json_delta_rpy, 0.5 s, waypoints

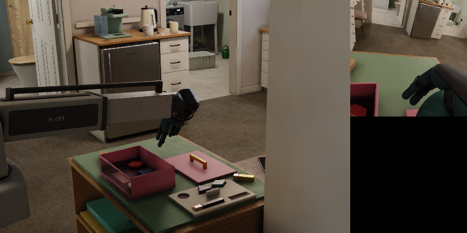R 763 167 926, -29 28 -92, 66 75 2, 40, tips 15 20 122, 24 75 123, 7 75 123, -8 32 78, -18 32 71. Base. Camera -325 -1131 1554, 64 71 -30, 74 -67 -3

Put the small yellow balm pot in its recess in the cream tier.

{"arm": {"position": {"x": 0.5, "y": -1.5, "z": -0.4}, "rotation": {"roll": -0.1, "pitch": 0.1, "yaw": 0.0}, "grip": 0.58, "thumb": {"thumb_x": 0.0, "thumb_y": -18.9, "thumb_z": 1.6}, "index": {"index_x": -4.6, "index_y": 20.2, "index_z": -2.0}, "middle": {"middle_x": -1.6, "middle_y": -23.4, "middle_z": -14.6}, "ring": {"ring_x": 0.0, "ring_y": -0.1, "ring_z": -0.7}, "little": {"little_x": 0.2, "little_y": 0.1, "little_z": 0.3}}, "base": {"forward": -0.1, "left": -0.2, "turn_left": 0.0}}
